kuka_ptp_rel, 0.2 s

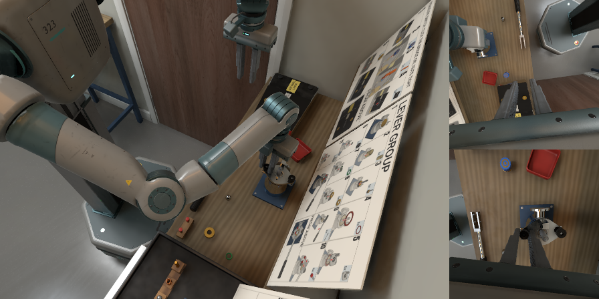R joints 57 8 -58 78 -129 105 168, 653 -11 116, 0 0 -100, 92 -39 0, 21. L joints 113 34 -112 115 104 -75 -27, 535 149 317, 0 0 -100, -98 21 0, 28. Torso joints 847. Base. Camera 661 -497 903, -16 54 -83, 96 29 0

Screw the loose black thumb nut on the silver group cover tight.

R: PTP_REL {A1 -0.18, A2 0.17, A3 -0.04, A4 0.65, A5 -0.27, A6 -0.17, A7 0.47}
R: GRIP(35.8)
